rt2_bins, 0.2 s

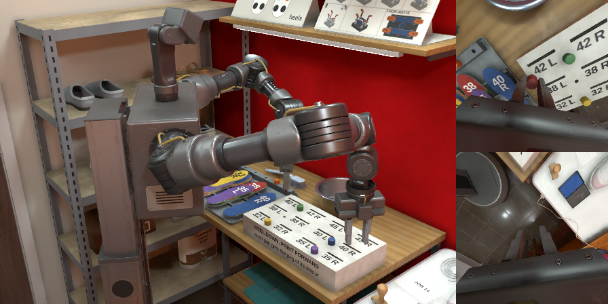R 503 -280 1025, 0 0 -100, 100 0 0, 32. L 443 331 879, 0 0 -100, -22 -98 0, 22. Base. Camera 121 -1336 1722, 6 92 -39, 100 -8 -4

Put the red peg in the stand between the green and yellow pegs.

0 128 128 128 128 128 128 182 119 94 128 129 127 118 221 128 128 128
